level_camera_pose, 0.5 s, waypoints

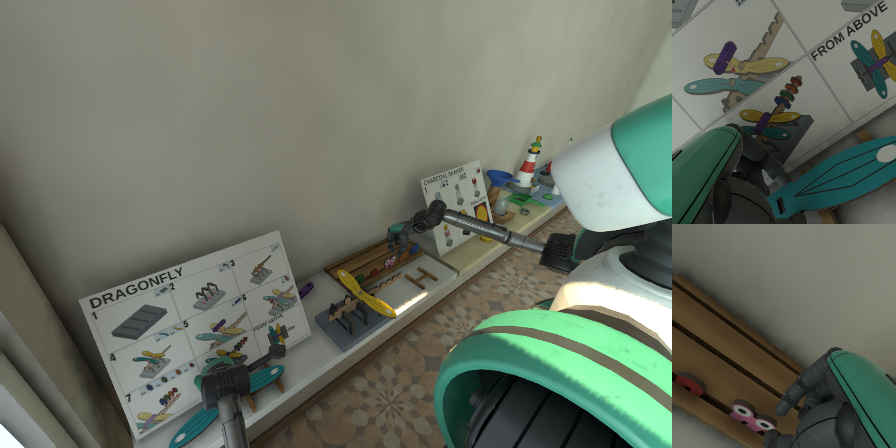R 232 615 857, 0 100 0, -63 0 78, 5, tips 15 32 125, 16 61 125, 6 44 75, -10 40 66, -21 39 60. L -197 672 387, 5 100 5, 62 1 -78, 14, tips 15 -25 125, 15 -66 126, 6 -44 73, -10 -40 65, -21 -39 59. Base. Camera 1498, 2 51 86, 100 -4 0
R558654464500600500437500578005t500500500i500500500m500500500r500500500l500500500 L451668347505600505562501422014t500500500i500500500m500500500r500500500l500500500 B500500500

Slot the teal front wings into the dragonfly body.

R558654464500600500437500578006i499500500 L461655353503600505538503407000t501483496i502515496m500500494r500500494l501500496
